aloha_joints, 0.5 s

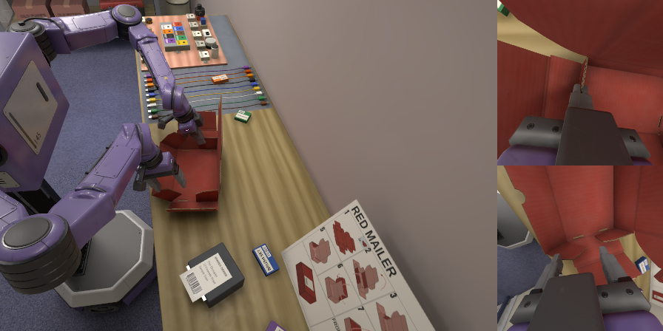R joints 105 43 67 125 -79 -86 24, 437 -119 108, 27 -2 -96, 96 -8 27, 72. L joints 90 38 73 106 -95 -77 92, 538 107 55, 38 -4 -93, -10 -99 0, 2. Torso joints 788. Base. Camera 539 -612 832, 16 60 -79, 98 -15 9
[1.564, 0.663, 1.282, 1.845, -1.661, -1.338, 1.605, 0.02, 1.838, 0.756, 1.166, 2.188, -1.387, -1.501, 0.418, 0.76, 0.788, 0.000, 0.000, 0.000]

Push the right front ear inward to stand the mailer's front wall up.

[1.557, 0.655, 1.281, 1.825, -1.653, -1.333, 1.589, 0.00, 1.780, 0.719, 1.199, 2.015, -1.287, -1.491, 0.259, 0.76, 0.786, 0.000, 0.000, 0.000]
